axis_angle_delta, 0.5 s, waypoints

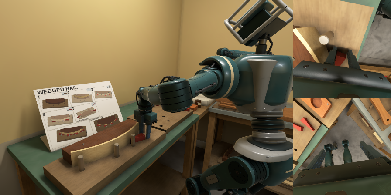R 391 -144 251, 0 0 -100, 0 -100 0, 110. L 183 477 57, 0 0 -100, -87 -49 0, 35. Base. Camera -487 716 437, 91 -33 -26, -34 -94 2

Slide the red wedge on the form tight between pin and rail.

right position: 0.0 0.0 0.0
left position: 0.4 -0.7 0.1; gripper: 1.4
base: 0.0 0.0 0.0
